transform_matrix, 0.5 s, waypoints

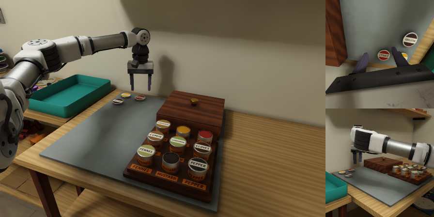R 858 -18 958, -1 -1 -100, -40 92 -1, 65. Base. Camera 104 -367 1302, 84 26 -48, 32 -94 5
matrix: -0.918 -0.396 -0.006 0.858 -0.396 0.918 -0.010 -0.018 0.010 -0.007 -1.000 0.958; gripper: 0.065
base: 0.000 0.000 0.000

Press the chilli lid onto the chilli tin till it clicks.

matrix: -0.864 -0.503 -0.002 0.903 -0.503 0.864 -0.008 0.007 0.005 -0.006 -1.000 0.908
